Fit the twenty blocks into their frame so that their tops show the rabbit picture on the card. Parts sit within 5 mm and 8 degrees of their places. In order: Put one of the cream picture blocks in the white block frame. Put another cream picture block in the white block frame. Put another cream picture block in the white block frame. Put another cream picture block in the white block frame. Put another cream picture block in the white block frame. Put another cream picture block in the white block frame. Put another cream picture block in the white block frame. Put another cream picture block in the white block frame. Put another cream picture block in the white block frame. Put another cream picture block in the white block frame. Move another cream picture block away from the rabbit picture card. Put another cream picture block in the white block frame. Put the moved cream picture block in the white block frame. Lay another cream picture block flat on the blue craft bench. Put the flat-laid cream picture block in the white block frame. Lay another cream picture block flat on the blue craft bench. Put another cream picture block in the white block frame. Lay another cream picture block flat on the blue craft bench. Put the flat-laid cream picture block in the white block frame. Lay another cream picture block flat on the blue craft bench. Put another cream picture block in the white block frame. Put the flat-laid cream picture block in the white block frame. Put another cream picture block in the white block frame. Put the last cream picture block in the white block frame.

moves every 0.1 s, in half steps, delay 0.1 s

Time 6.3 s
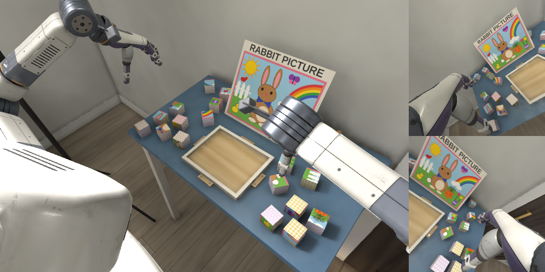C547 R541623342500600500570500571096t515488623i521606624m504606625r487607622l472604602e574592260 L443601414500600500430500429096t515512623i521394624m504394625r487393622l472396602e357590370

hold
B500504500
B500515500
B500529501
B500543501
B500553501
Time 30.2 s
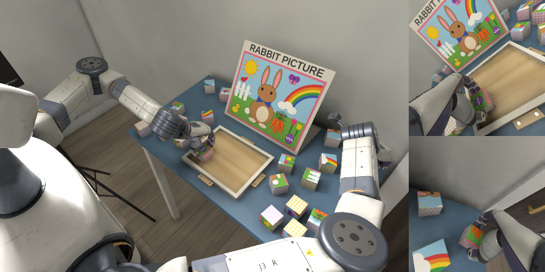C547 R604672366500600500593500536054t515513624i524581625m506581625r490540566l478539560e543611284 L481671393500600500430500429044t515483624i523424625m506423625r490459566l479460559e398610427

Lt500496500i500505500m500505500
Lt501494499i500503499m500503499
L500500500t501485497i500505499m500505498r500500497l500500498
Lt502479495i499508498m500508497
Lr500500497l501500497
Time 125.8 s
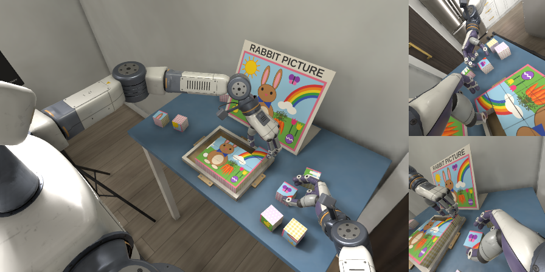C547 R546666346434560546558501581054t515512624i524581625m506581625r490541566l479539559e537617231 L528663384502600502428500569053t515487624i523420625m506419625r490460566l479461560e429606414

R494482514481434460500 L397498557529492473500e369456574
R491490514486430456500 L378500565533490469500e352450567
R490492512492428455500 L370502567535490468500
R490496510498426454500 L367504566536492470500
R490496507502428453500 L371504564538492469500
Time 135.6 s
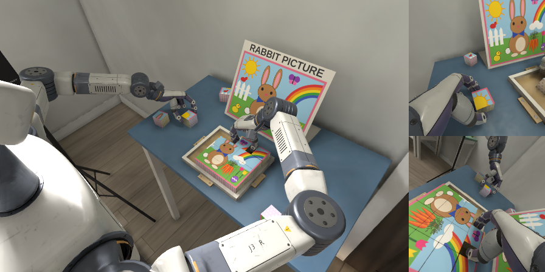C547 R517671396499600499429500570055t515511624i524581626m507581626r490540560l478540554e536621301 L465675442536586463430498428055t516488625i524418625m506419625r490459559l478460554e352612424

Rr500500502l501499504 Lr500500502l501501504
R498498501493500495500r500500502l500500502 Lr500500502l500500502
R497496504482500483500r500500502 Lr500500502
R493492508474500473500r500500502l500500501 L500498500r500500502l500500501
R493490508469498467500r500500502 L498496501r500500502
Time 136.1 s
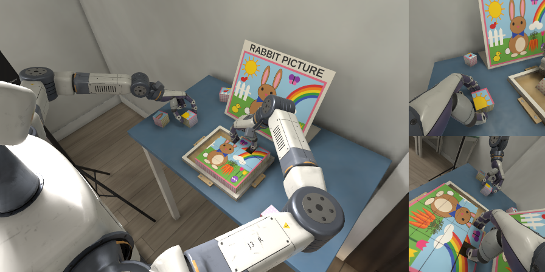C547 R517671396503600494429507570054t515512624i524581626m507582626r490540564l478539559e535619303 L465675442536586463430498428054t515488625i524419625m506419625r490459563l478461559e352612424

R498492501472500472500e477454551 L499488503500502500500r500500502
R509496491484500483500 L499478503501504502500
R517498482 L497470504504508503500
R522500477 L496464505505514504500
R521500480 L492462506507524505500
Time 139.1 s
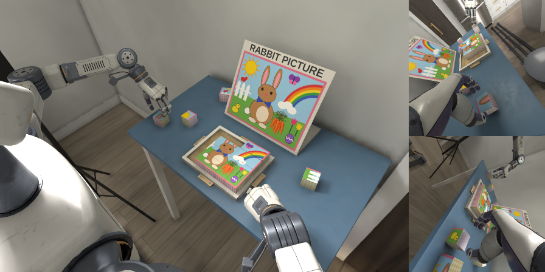C547 R525663327542585532439501580054t515512624i524581626m507582626r490540566l478539560e528605214 L437666443500600500416500555054t515488625i524419625m506419625r490459566l478461560e347610422

R500512500
hold
hold
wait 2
R503504501 L500502500
R503508501 L500506500
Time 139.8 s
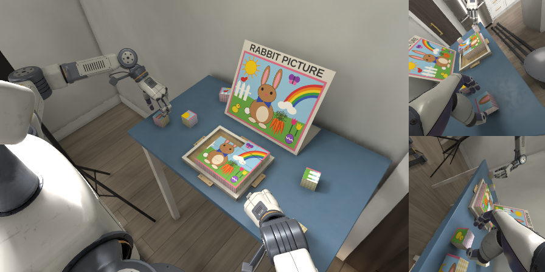C547 R525665327542585531439501580054t515512624i524581626m507582626r490540566l478539560e528606214 L437666443499600500416500555054t515488625i524419625m506419625r490459566l478461560e347610422

R504520503503500501500 L498514501
R506530503 L499522503
R506536503 L498526501
R506534503 L500526500
R504528503 L500520500502500499500
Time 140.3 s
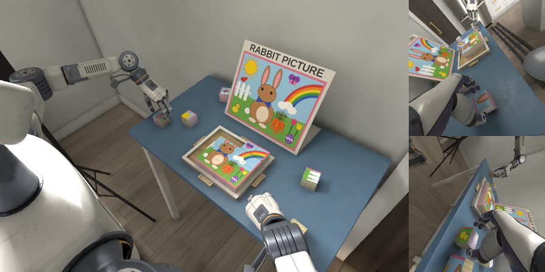C547 R526671328542585532439500580054t515512624i524581626m507582626r490540566l478539560e529607216 L436670443499600500416500555054t515488625i524419625m506419625r490459566l478461560e347612422

R503518501 L500514500
R501508502
hold
R500500500
hold
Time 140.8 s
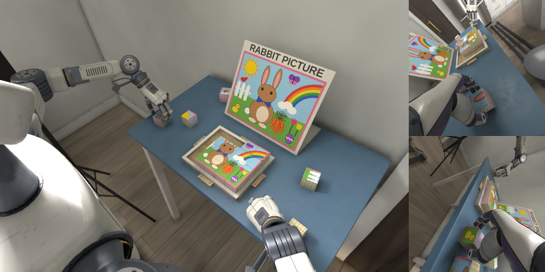C547 R526674328542585532439500580054t515512624i524581626m507582626r490540566l478539560e530608217 L437672443500600501417500555054t515488625i524419625m506419625r490459566l478461560e347612422

hold
Rt500505500i500495500m500495500 Lt500495500i500505500m500505500
hold
R500498500t500505500i500495500m500495500 Li500505500m500505500
Rt500504500i500494500m500494500 Lt500496500i500505500m500505500
Rt500504500m500495500 Lt500496500i500505500m500505500
Rt500501500i500499500m500499500 Lt500500499i500501500m500501500
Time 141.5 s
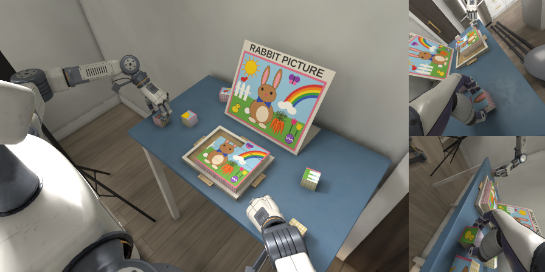C547 R526674328542585532439500580043t515517624i524574626m507575626r490540566l478539560e530608217 L437672443500600501417500555043t515483625i524425625m506425625r490459566l478461560e347612422

Rt501509499i499497499m500498499r500500499l501500499 Lt501492498i499503499m500502499r500500499l500500499
Rt501517497i499494498m499494497r500500497l501500497 Lt501484497i499506499m500506498r500500497l501500497
Rt502521496i499490498m499491497 Lt501479496i499509498m500509497
Rt501519496r500500497 Lr500500497
Rt501520496i499489498m500490498r500500497l501500497 Lt501480496i499511498m500510497r500500497l501500497
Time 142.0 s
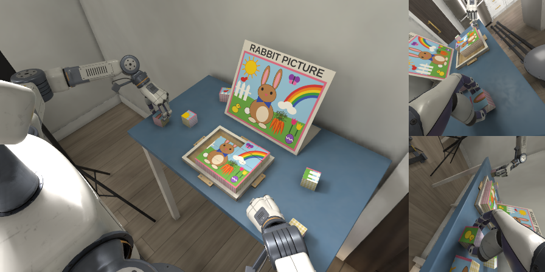C547 R526674328542585532439500580040t515519624i524574625m506574625r490540563l479539557e530608217 L437672443500600501417500555040t515481624i524426625m506426625r490460563l479461557e347612422

R500502500
Rr500500497 Lr500500497
R500500500r500501497l500500498 Lr500500497l500500498
R500496500 L502494499
R500490500 L502488499
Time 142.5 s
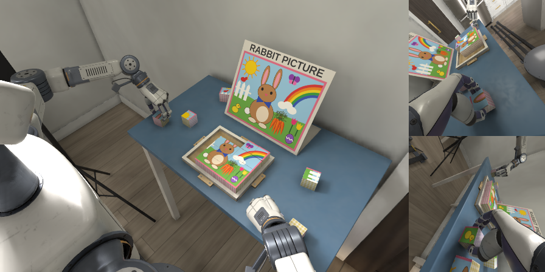C547 R526674328542585532439500580040t515519624i524573625m506574625r490540559l479539553e530608217 L437672443500600501416500555040t515481624i524426625m507426625r491460559l479461553e347612422

R502482504496498505500r500501498l500501498 L512468493500502500500t502480496r499499498l500499498e507484505
R504474507490498512500 L532444483
R507474514482498525500 L565430468500506500500
R510482524469496539500r499501499l500501499e538500559 L597434453500508500500
R512492532459494551500 L622452440498510501500r500498499l500499499
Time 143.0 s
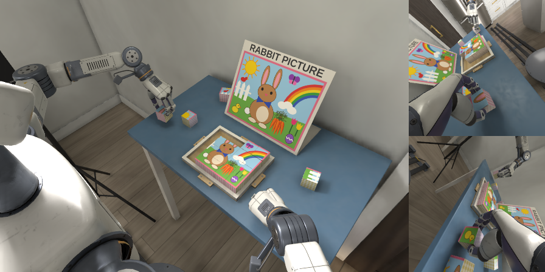C547 R527669330528593522438500579040t515519624i524573625m507574625r490541557l479541551e533608222 L448660437500600501418500558040t515481624i524426625m507426625r490459557l479460552e355609425

R515496537454492558500 L634474436498510501500
R513498538451492562500r500502499l500501500 L637490434499510498500e620502518
R513498541449492561500 L636498432499510498500e620500509
R512500539448494559500 L633500432499510498500e627498501
R513504538447494558500 L635500431500510500500
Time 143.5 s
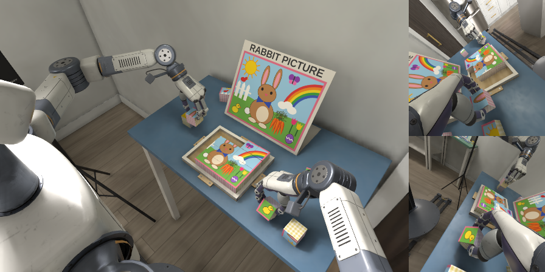C547 R528669337483598486433499575040t515519624i524573625m507574625r490543555l478542551e543611245 L477656423500600499423500564040t515481624i524426625m507426625r490457556l478459551e378609429

R513504538447494558500 L631500435502510499500
R512506536448492555500 L624500439501508497500
R511508533452492550500 L600506449501506497500e599502470
R508508528458494540500 L567516464499504498500e568504475
R503510519468496528500 L535530481
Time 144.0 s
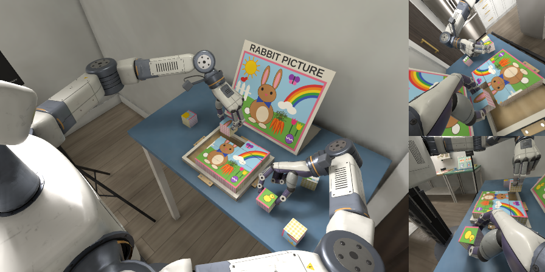C547 R530669344446566448429498571040t514519624i524573625m507574625r490543555l478542551e543619280 L506657408500600500428500569040t515481624i524426625m507426625r490457556l478459551e409610424

R500512509479498516500 L512542493
R502512504 L502542499502502499500
R502510499496500502500 L498530501
R502506499 L500516500
hold
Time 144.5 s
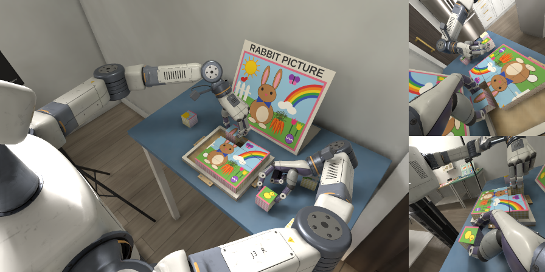C547 R530671346440553440429500570040t514519624i524573625m507574625r490543555l478542551e538625294 L509666407500600500429500570040t515481624i524426625m507426625r490457556l478459551e414615422

hold
R500500500
hold
R500502500 L499500498
R503506501501500497500 L496500493498498501500
R505510502503500496500 L493502486
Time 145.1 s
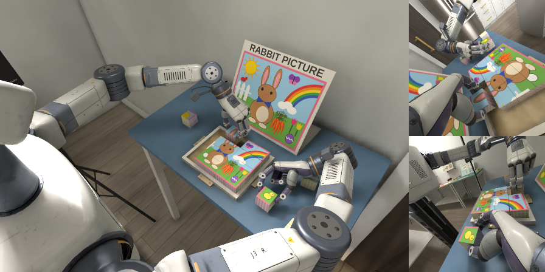C547 R530671346440553440429500570040t514519624i524573625m507574625r490543555l478542551e538625294 L509666407500600500429500570040t515481624i524426625m507426625r490457556l478459551e414615422

R504514500502500495500 L492502484
R500514500 L492504489498500501500
R500512500501500497500t503520495 Lt503480496m499510497l500499500
R500510500 L499504498
L502510499
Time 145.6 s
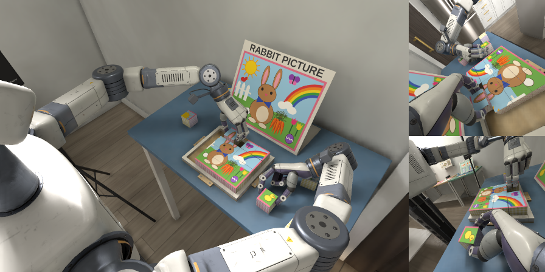C547 R531675346442556440429501570040t515519624i524573625m507574625r490543555l478542551e537626295 L508667404499600498428501570040t515481624i524426625m506426625r490457556l478458551e412615422

L503514501
L501516502
L500516500
L500514500
L500510500
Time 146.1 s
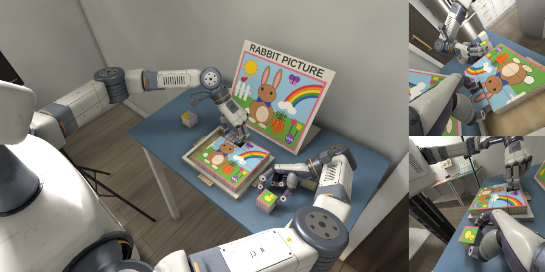C547 R531675346442556440429501570040t515519624i524573625m507574625r490543555l478542551e537626295 L508670404499600498428501570040t516481624i524426625m506426625r490457556l478458551e412617422

L500506500
hold
hold
Rt500510499i499495500m500495499 Lt500490498i500505499m500505499
Rt501500500i500499500m500499500 Lt501500500i500501500m500501500
Rt500498500i500502500m500502500 Lt500502500i500498500m500498500
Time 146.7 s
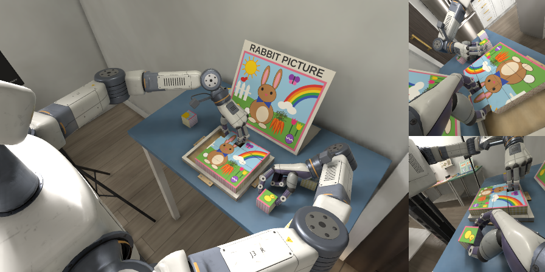C547 R531675346442556440429501570041t515518624i524574626m507574626r490543555l478542551e537626295 L508671404499600498428501570040t516481624i524426625m506426625r490457556l478458551e413618421

Rt500496500i500504500m500504500 Lt500504500i500496500m500496500
Rt500495500i500507500m500508500r500499502l500499501 Lt500505500i500494500m500493500r500501502l500501501
Rm500506500r500496504l501498505 Lt499505500m500495500r500503503l501503503
R500498500t500498500r500499505l500499503 Lt499503500r500502506l501502506
Ri500501500r500499503l501499505 Lm500498500r500501504l501502505
